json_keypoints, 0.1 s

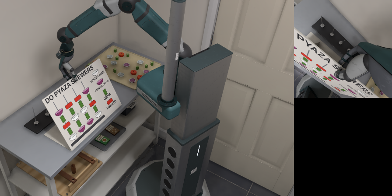R 408 381 255, -57 -19 -80, 76 24 -60, 20, tips 15 29 125, 21 64 125, 4 64 125. Base. Camera -851 987 1345, 56 -50 -66, -63 -78 5
{"arm": {"points": [476.8, 403.8, 351.1, 392.8, 376.5, 267.5, 423.0, 386.3, 243.4], "thumb": [15.3, 29.5, 124.6], "index": [21.0, 64.5, 125.4], "middle": [4.2, 64.2, 125.4]}, "base": [0.0, 0.0, 0.000]}

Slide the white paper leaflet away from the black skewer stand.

{"arm": {"points": [464.2, 399.1, 327.9, 383.3, 372.9, 241.8, 407.1, 380.5, 222.8], "thumb": [15.3, 34.5, 124.6], "index": [21.0, 59.5, 125.4], "middle": [4.2, 59.2, 125.4]}, "base": [0.1, 0.0, 0.000]}
